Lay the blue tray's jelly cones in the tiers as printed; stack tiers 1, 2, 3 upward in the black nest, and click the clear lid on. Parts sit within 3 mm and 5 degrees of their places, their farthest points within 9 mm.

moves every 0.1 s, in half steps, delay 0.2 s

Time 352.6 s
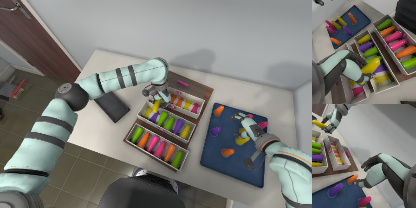C565 R564635289487594531485467593038t513514605i518565605m503565606e591632189 L495649320454588491413457523024t512479604i518444605m503442605e428595303

R466474507520484506500e486516504 L538470491483470492500
R468472506520484506500e487514506 L539468493482470491500
R468472506520482506500 L538470491482470491500
R468474506520482506500 L538472491483470492500
R466474507520484506500 L538470491485468492500
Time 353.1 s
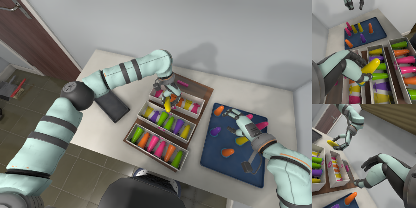C565 R556628291476586546473449582038t513514605i518565605m503565606e587636190 L507641317467588465406466503024t512479604i518444605m503442605e434593303

R467472509520484506500 L535470490485468492500
R468472508520484504500 L535470490482470491500
R468474506520482504500 L537470489482470491500
R468474506520482506500 L537470489485468492500
R468474508520484506500 L535470490485470492500
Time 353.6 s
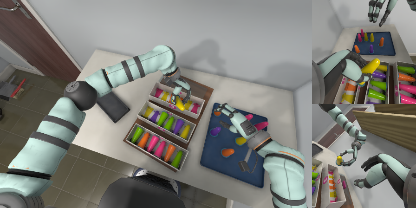C565 R547621294464575556464434565038t513514605i518565605m503565606e584639193 L518634315487582444406471480024t512479604i518444605m503442605e436592302

R470476507520486504500 L532474492485472492500
R474480506515486504500 L527478492486476493500
R481484502511490504500 L516484492491484495500
R487488501507494501500 L509488496496490495500
hold
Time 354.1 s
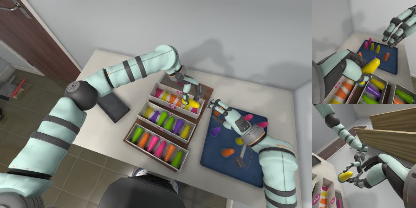C565 R540615296453563562460423549038t513514605i518565605m503565606e580642198 L528628312506574433412473462024t512479604i518444605m503442605e437592302

L498496496
L498498496500500500500
hold
Lm501504498
hold
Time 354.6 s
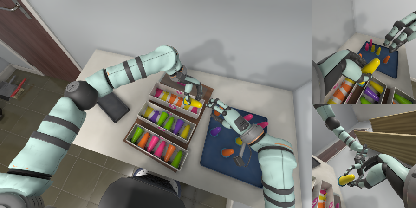C565 R539615297453563562459422547038t513514605i518565605m503565606e580642198 L528627312509573433412473460024t512479604i518444605m503442605e437592302

R496498500t500505500i500497500m500496500
R493500503t500506500i500495500m500495500
R490506507t500503500i500498500m500499500e485510511
R483514515499498503500t500507499i500496499m500498499
R476522524t500502500i500498500
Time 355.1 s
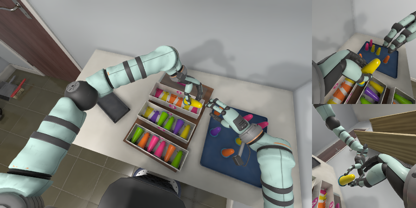C565 R538616298453563562459422548030t513518605i518561605m503561606e579643199 L528627312509573433412473460024t512479604i518444605m504442604e437592302

R472526529t500506499i500496499m500496499
R473526528t500498500i500499500m500499500
R479520521500498500500
R484514514
R492506506
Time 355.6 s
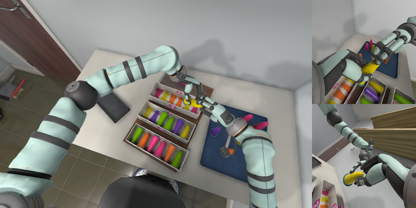C565 R532623305451562561459422547025t513521604i518558605m503559605e573647205 L528627312508573433412474460024t512479604i518444605m504442604e437592302

R496500502
Ri500501500
hold
L497496499
hold
Rt500502500i500498500m500498500 Lt502488497
R497498499t500505500i500496500m500496500
Rm500496500
Rt500504500i500496500m500496500
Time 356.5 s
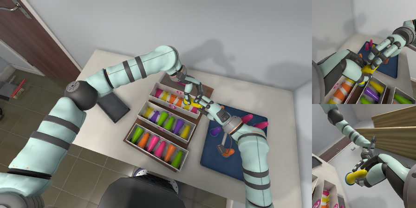C565 R531624306451562561459422547026t513520604i518558605m503559605e572647206 L528627312509573433412474460024t513479604i518444605m504442604e437592302

Rt500501500i500496500m500496500
R497498499t500499500i500498500m500498500
Rt500504499m500500499
Rt501510497i499497498m500499499
Rt501513496i499494498m500498499
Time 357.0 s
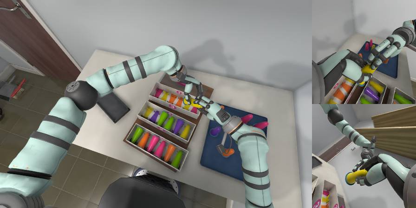C565 R531624306451562561459422547020t513522605i518554605m503554605e572647206 L528627312508573433412473460024t513479604i518444605m504442604e437592302

Rm500497499
Rt501510498m501496499
Ri500493498
hold
R497498499t500510497
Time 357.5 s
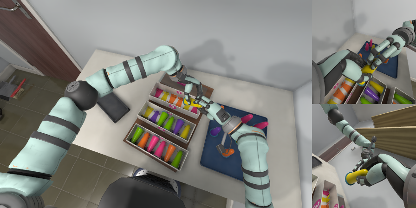C565 R531624306451562561459422547017t513525604i517555605m503555605e572647206 L528627312508573433412473460024t513479604i518444605m504442604e437592302

hold
hold
Rt501510497
hold
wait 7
Lt501494499i500504499m500502499
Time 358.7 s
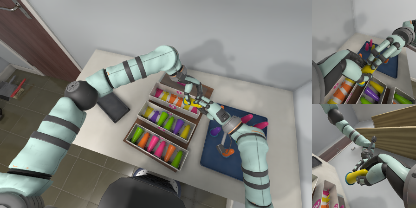C565 R531624306451562561459422547017t513525604i518554605m504555605e572647206 L528627312509573433412474460024t513479604i518444605m504442604e437592302

R496496497 L496494497t501500500i500501500m500501500
Lt500501500i500499500m500499500
Lt500501500i500498500m500498500
Lt500502500i500498500m500497500
Lt500503500i500497500m500497500
Lt500505500i500494500m500496500
hold
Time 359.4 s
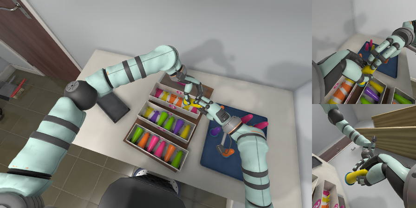C565 R531624306451562561459422547017t513525604i518554605m504555605e572647206 L528627312509573433412474460029t513482604i518441605m504439605e437592302

L498494501m499497501
L498488505
L496478515
L494468525
L494468525
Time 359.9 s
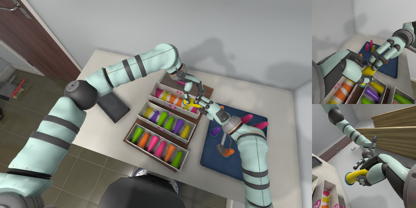C565 R531624306451562561459422547017t513525604i518554605m504555605e572647206 L528625314508573433412473460038t513486604i518436605m503435606e438591302

L495476518
L495486509
L496492502
hold
hold
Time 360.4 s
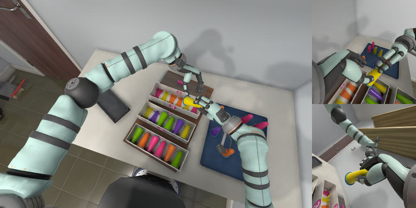C565 R531624306451562561459422547017t513525604i518554605m504555605e572647206 L527620319509573433412474460038t513486604i518436605m503435606e440588302

R499488498 L497504504501500497500t500499500i500501500m500501500
R502480495 L493516510505502496500t500494499i500503499m500502499
R511474482505500502500 L486532522508506489500t500498500i500502500m500502500
R523472465511500504500 L483550534512508483500t500495500i500503500m500502500
R535480453514500507500 L478564543518508481500t500501500i500499500m500501500
R538486449514500507500 L476572549518510478500i500499500
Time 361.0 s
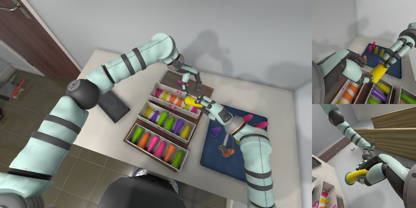C565 R533620304450560562460420545017t513525604i518554605m504555605e574647202 L526626323511576436410481462033t513483604i518438605m503437605e439594301

R531492457513500505500 L477574550520510477500t500502500
R520498471509500505500 L478570548520510477500
R508500485 L486550526516508482500
R504498494 L498526501512506488500
R498496496502500499500 L506500480509504491500e475514503
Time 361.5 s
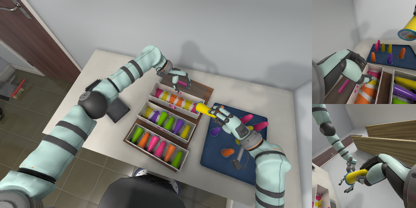C565 R541618294448551568464414537017t513525604i518554605m504555605e572649192 L521646337522582447405506469033t513483604i518437605m503438605e444604297

R496496497 L513480465506502495500e462510509
L510478464e472506506
L506482475e486502504
L502490486
L501494493
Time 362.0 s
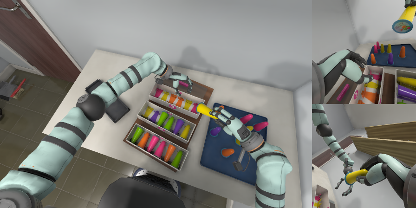C565 R542618293448551569464414536017t513525604i518554605m504555605e572649192 L524645331525584452405512472033t513484604i518437605m503438605e437606299

hold
hold
hold
R494500505500500496500 L499488494498500501500t500502500i500498500m500497500
R487506515500502491500e491504518 L502478490495500504500
